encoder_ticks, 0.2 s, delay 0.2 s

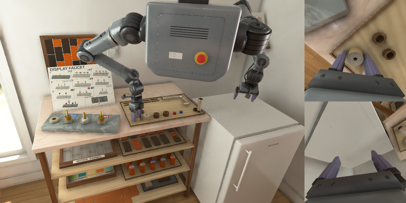R joints 106 -7 146 127 44 -41 162, 389 -359 188, 47 0 -88, 0 100 0, 94. L joints 32 63 -87 116 -49 -42 19, 216 286 29, 0 0 -100, 96 -29 0, 54. Torso joints 615. Base. Camera -861 -42 766, 86 18 -48, 23 -97 4
3259,1966,3711,3493,2550,1582,3895,94,2408,2768,1055,3372,1488,1571,2268,54,615,0,0,2048

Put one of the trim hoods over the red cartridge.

3259,1966,3711,3493,2550,1582,3894,94,2407,2768,1055,3370,1490,1571,2267,33,615,0,0,2048
